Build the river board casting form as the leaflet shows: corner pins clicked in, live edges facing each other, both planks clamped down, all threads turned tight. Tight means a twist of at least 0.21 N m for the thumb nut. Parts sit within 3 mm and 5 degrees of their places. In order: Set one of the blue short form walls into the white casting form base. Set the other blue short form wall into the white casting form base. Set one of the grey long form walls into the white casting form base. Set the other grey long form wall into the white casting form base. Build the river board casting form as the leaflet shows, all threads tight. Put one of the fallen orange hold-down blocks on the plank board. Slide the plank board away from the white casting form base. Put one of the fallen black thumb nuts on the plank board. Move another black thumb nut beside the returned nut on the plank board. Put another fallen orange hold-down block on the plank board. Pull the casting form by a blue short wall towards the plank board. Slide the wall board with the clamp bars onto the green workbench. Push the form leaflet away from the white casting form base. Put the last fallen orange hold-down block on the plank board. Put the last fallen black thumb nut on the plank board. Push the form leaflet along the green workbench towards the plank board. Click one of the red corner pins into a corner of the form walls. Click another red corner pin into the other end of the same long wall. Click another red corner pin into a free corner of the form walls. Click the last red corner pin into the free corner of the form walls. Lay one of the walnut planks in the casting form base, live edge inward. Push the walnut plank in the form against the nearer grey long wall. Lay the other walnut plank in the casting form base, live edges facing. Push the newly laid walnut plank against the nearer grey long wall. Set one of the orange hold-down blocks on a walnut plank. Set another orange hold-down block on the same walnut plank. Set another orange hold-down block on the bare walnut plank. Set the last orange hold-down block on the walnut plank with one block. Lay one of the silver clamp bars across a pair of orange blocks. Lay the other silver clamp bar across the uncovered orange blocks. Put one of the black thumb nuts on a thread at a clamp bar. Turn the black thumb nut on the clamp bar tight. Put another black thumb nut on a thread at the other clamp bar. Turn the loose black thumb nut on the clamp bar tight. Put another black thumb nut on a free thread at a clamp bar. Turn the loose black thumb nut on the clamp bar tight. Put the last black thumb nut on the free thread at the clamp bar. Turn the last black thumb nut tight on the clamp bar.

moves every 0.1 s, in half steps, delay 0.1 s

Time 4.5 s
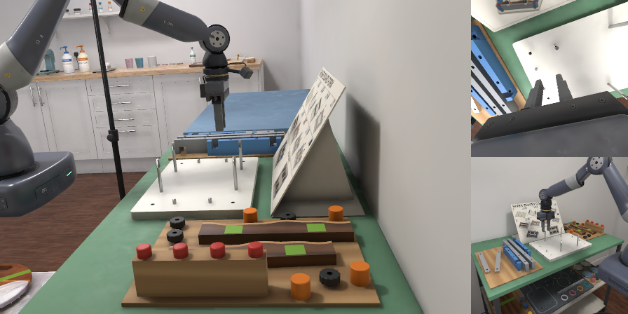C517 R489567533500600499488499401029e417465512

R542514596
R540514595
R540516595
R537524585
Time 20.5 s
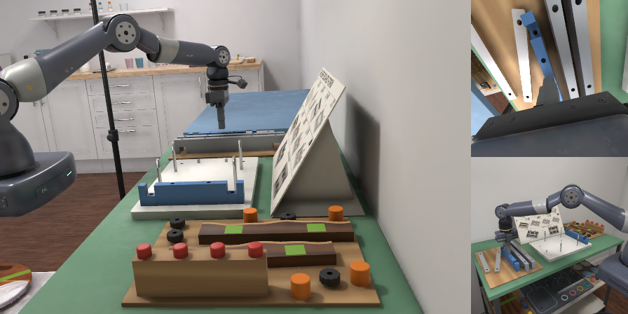C517 R487581600500600499487499401000e423499549

hold
R497498496500500500531
hold
hold
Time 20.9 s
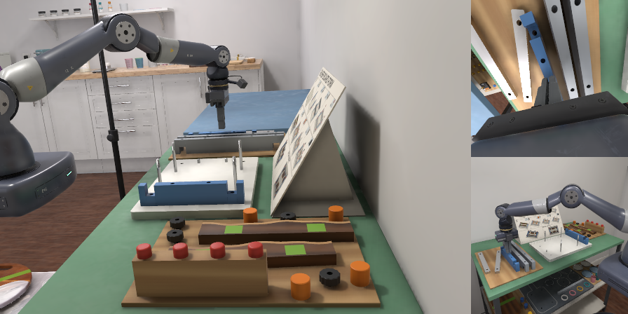C517 R487581600500600499487499401007e423499549

R498498499
hold
hold
R498502499
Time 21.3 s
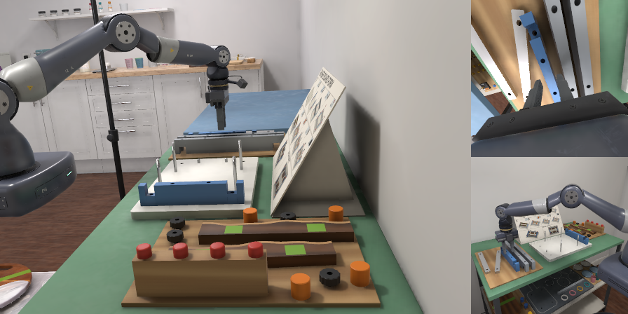C517 R487581600500600499487499401031e423499549

R498512499501496498500
R498522499
R496528498
R496530498
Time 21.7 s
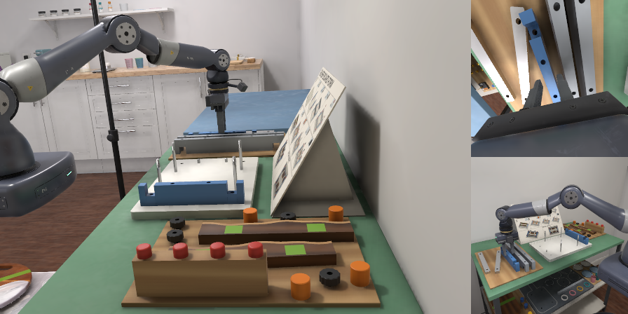C517 R487585600500600500489500401031e423499549

R496528498
R498518499
R498508499
hold
